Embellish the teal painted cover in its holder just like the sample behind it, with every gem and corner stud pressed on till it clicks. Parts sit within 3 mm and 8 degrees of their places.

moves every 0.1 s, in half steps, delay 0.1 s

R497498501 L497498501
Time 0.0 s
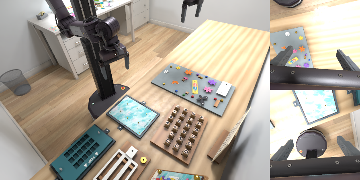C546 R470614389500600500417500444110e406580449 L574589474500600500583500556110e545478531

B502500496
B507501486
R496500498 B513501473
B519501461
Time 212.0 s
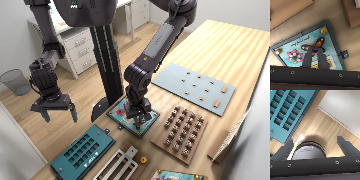C546 R411637339494598483400494501110e383604430 L494657347500600500407500464013e537548393

hold
hold
L499506502
L500500500500500500510
L500498500
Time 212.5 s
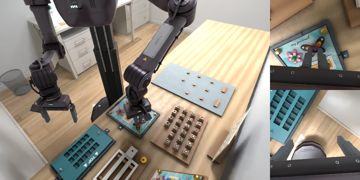C546 R411637338494598483400494501110e383604430 L494657347500600500407500464013e537548393

hold
hold
L498494504
L498478504
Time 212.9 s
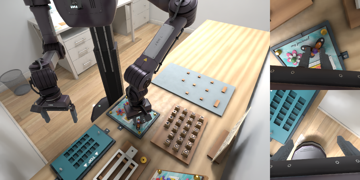C546 R411637338494598483400494501110e383604430 L494657347500600500407500464023e538548393

L498456504
L498432504
L497416501
L496412503
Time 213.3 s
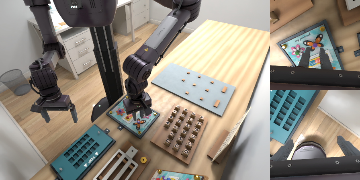C546 R411637339494598483400494501110e383604430 L494643347500600500407500464023e542542394

L495414506501500498540
L494426508501500498540e504460500
L491440509500500500540e500454496
L486464513500500500540e496466494
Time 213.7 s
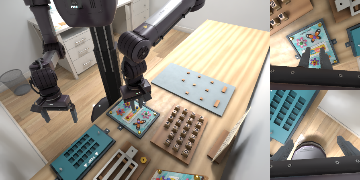C546 R411637339494598483400494501110e383604430 L493627348500600499407500464031e544533395

Re500496496 L484486519500500500540e494482495
L488496514502500501540
L495498506502500501540
L497498501500500500540
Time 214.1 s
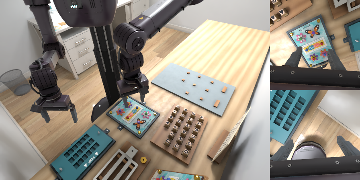C546 R411637339494598483400494501110e383604430 L491625350500600500407500464068e544531395

L499500502500500500540
L498500504500500500527
L498498504
hold
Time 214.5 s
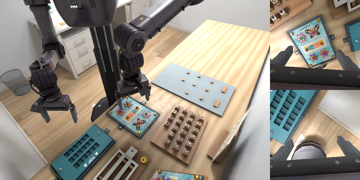C546 R411637339494598483400494501110e383604430 L491625350500600500407500464110e544531395

hold
hold
hold
hold
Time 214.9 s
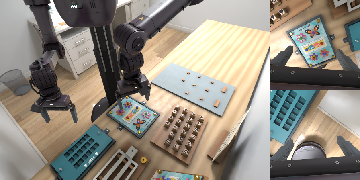C546 R411637339494598483400494501110e383604430 L491625350500600500407500464110e544531395

hold
hold
hold
hold
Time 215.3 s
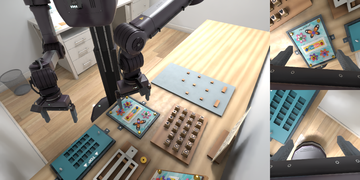C546 R411637339494598483400494501110e383604430 L491625350500600500407500464110e544531395

done
